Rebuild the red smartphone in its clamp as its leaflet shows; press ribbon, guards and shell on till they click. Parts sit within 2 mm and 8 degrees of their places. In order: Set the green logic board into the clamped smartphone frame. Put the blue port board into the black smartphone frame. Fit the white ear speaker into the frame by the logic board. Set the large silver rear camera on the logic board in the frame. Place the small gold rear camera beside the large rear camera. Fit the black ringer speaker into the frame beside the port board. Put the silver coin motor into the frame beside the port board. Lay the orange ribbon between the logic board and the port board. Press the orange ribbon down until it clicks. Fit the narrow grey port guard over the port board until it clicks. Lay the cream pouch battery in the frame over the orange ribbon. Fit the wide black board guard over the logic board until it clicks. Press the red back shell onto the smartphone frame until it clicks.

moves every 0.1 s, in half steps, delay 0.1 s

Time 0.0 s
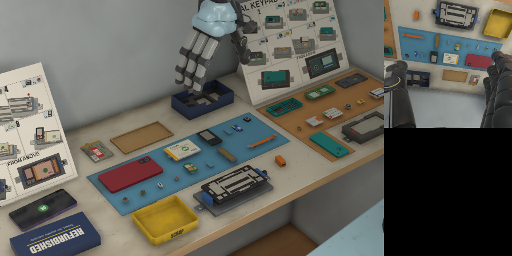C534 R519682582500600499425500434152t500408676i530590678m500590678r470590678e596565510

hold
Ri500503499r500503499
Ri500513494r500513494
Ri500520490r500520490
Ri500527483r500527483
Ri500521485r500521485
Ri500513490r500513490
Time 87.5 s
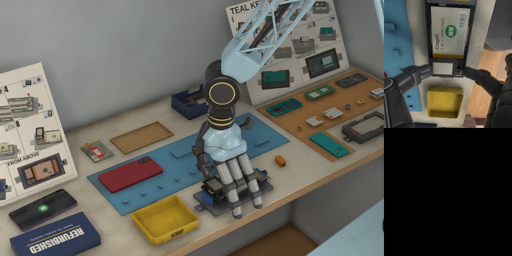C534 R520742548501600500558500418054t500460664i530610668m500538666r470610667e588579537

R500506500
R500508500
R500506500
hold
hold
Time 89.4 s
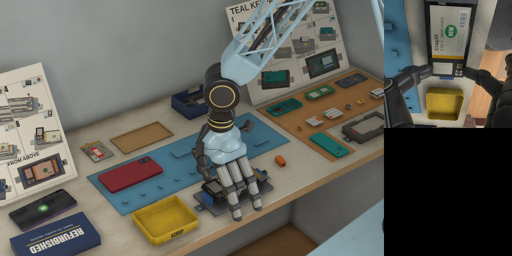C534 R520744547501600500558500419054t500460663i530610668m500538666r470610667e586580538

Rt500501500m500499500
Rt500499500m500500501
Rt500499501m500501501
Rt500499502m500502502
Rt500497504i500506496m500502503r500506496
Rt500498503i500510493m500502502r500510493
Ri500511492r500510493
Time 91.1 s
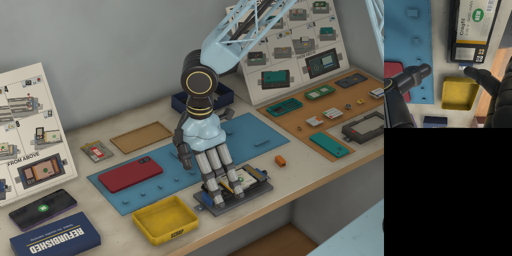C534 R506739554501600499558499419060t500457667i530618663m500540669r470622659e583584542

R400500541i500505496r500503497
R401504542i500502498
R402510540i500501499r500503497
R411522538
R425530533
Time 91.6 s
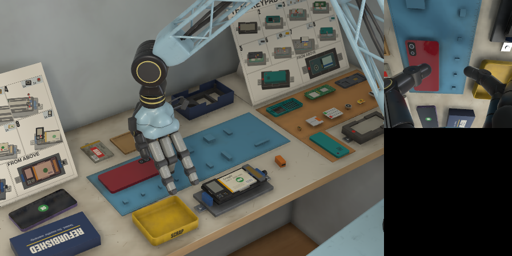C534 R479740565502600499558498419060t500457667i530624658m500540669r470621660e568598552

R447528523r500503497
R467522513
R484512507
Rr500503497
hold
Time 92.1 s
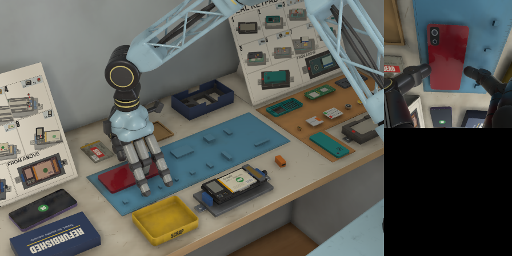C534 R466747571501600499558499419060t500457667i530624657m500540669r470620661e558608556

R503498499500500500500r500503497
Rr500503497
Rr500506494
R500502500
R500510500
R500518500
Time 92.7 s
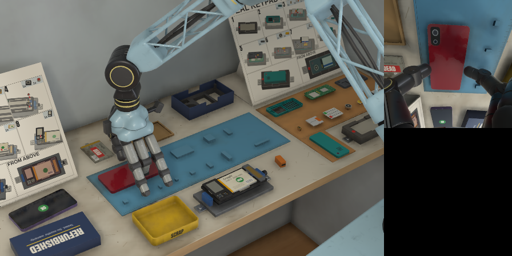C534 R466747571501600500558499419060t500457667i530624657m500540669r470618663e558608556

R500522500
R500518500
R500510500
hold
hold
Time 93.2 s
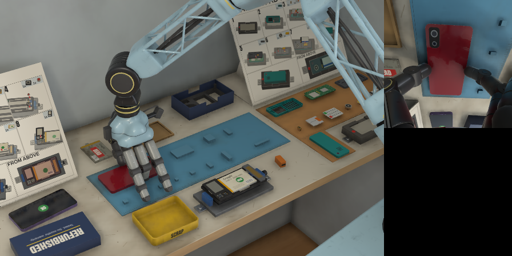C534 R466751571501600500558499419060t500457667i530624657m500541669r470619662e556610557

Rt500504495m500497495
Rt500505493m500495493
Rm500497495
Rt500503499m500497500
Rt500502504i500497503m500493501r500503497
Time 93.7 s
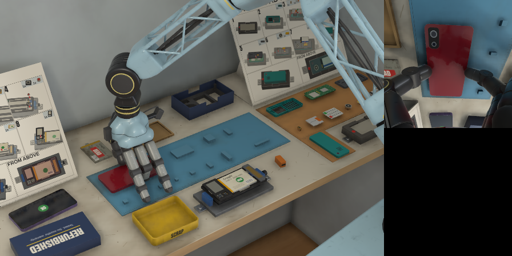C534 R466751571501600500558499419058t500459662i530624657m500541664r470619662e556610557

R500498500i500493506m500491500r500499501
Rt500504501i500493506m500490497r500497503
Ri500492506r500496503
Rt500506498i500492506m500492497r500496503
Ri500492506r500496503
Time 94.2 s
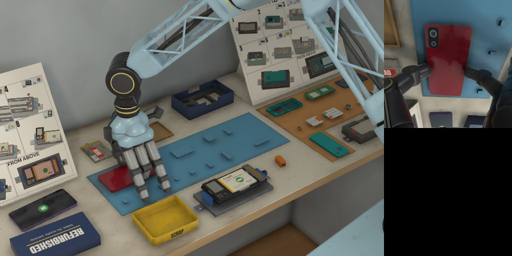C534 R466751571501600500558499419058t500458666i530615665m500539665r470614666e556610557

Ri500493505r500496503
Ri500496503r500498501
R500496500
R500488500i500500499m500492498
R503478499500504500500i500502498
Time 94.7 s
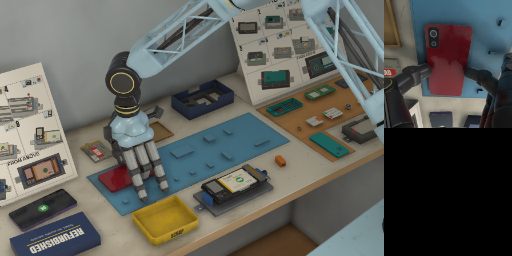C534 R466750571501600500558499419058t500458665i530608670m500539665r470607671e556610556

R511472497500514500500i500501499
R522466494500530500500i500495503
R535458492500546500500
R545458489499562502500
R555468488497574501500
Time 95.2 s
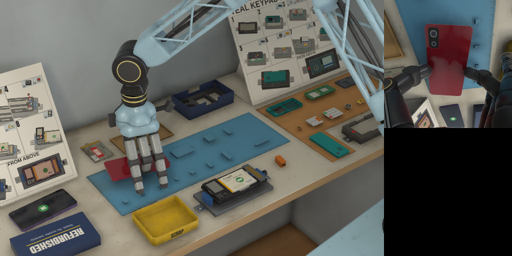C534 R472741569501600500534500406058t500458665i530604672m500539665r470605672e560602552

R558480488498580499500
R559492486498582499500
R559498486500582500500
R561500487501582498500
R559500486499582497500
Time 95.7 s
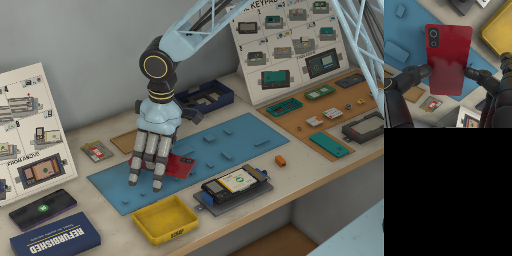C534 R488738566499600500459499409058t500458665i530603673m500539665r470605672e566589539

R558500488498582499500
R560500489498582499500
R559498486500580500500
R559500486500580500500
R559500486498582499500
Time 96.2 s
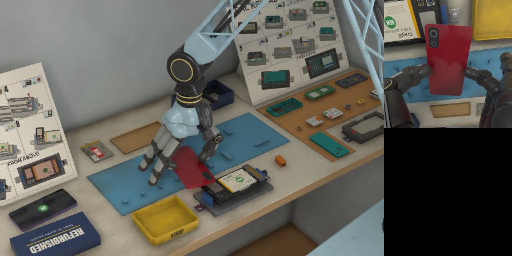C534 R504738562499600500407499464058t500458665i530603673m500539665r470605672e569580527

R560500489498582499500
R558500488499582497500
R559498486499582497500
R559500486498582499500
R556500487498576499500
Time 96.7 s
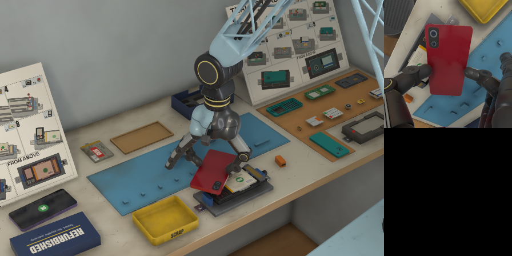C534 R520738559500600499409500541058t500458665i530603673m500539665r470605672e572574517

R550502490498566499500
R537506492500552500500
R526514494501536498500
R514514496499520497500
R504508500
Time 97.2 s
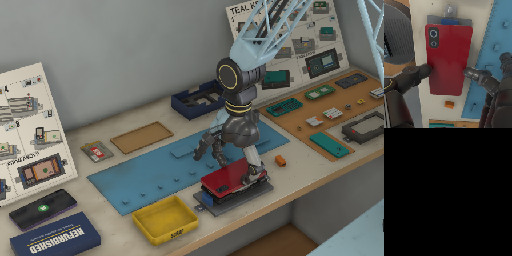C534 R531740556500600499441501581058t500458665i530603673m500539665r470605672e574572512

R502502501500500500500
R501500498
hold
R500502500498500499500
R499506502497500498500
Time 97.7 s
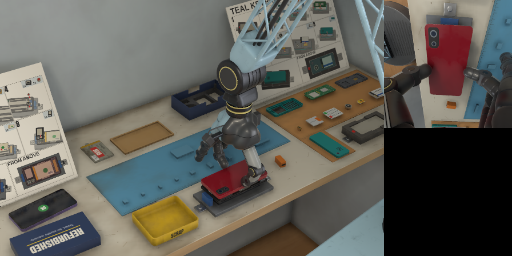C534 R531740556500600499442501581058t500458665i530603673m500539665r470605672e573572512

R499510502496502495500
R499510502496502495500
R498508499
R500506500
R500504500
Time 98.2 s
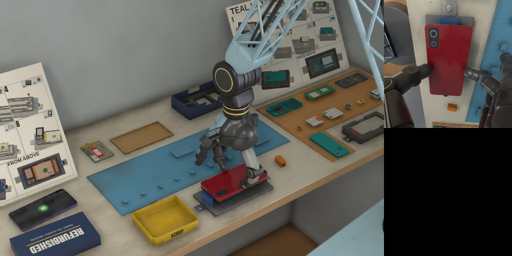C534 R531743556503600496443505582058t500458665i530603673m500539665r470605672e570574515

hold
hold
R500508500
R500516500
R500522500
R501526498
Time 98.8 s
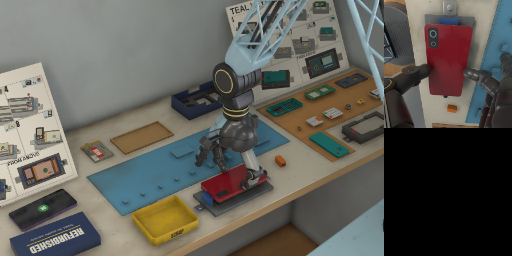C534 R531743556503600496442505582058t500457665i530603673m500539664r470605672e570575516

R500526500
hold
hold
R501520498
R501508498
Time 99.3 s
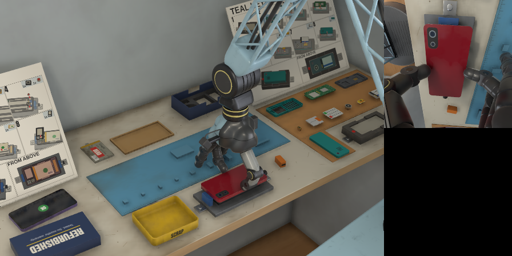C534 R531744556503600495442506582059t500456664i530603673m500539663r470605672e569575517

R501494498
R501492498
hold
hold
hold
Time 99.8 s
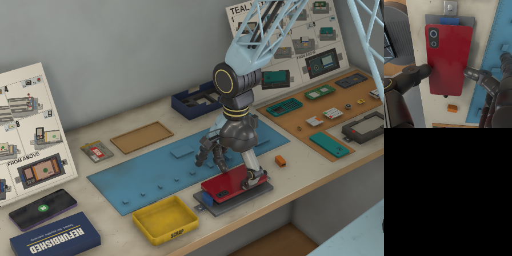C534 R531743556503600496442505582058t500458665i530603673m500539665r470605672e570575515

Rt500502500m500496499r500503498
R500498500t500500499m500501500r500501500
Rt500499501m500501501
Rt500500501m500502502
Rt500499502i500501499m500502503
Rt500499502i500511493m500502504r500510493
Rt500499502i500515490r500513491
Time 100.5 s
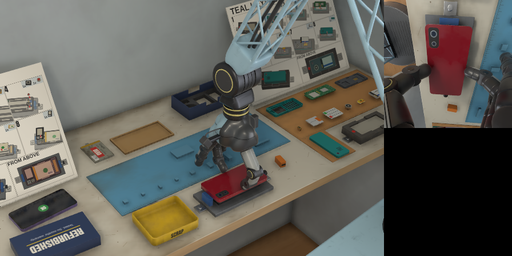C534 R531743556503600496442505582061t500457666i530603673m500541668r470606672e570574515

Rt500500501i500515489m500500502r500512491
R500496500t500499504m500501504r500509493
R500486500t500496508i500506495m500505509r500506495
R500470500t500493507i500504497m500509508r500504496
R500454500t500493504i500503497m500506504r500503497
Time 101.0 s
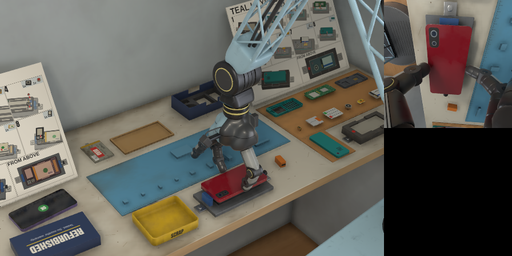C534 R531742556503600496443505582068t500454672i530621660m500545675r470621660e571574514

R500440500t500495501m500503500r500503497
R500428500i500501499
R502426501i500505496
R502430501i500505496r500505496
R500444500
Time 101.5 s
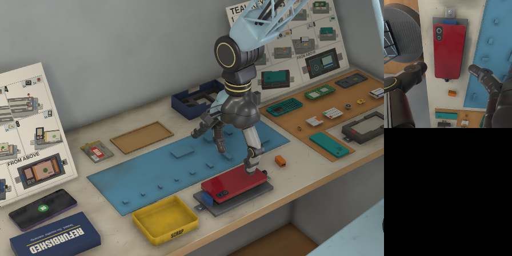C534 R531725556503600496443504582082t500446676i530622659m500552678r470622660e581567505

R500460500r500502498
R500476500
hold
hold
hold
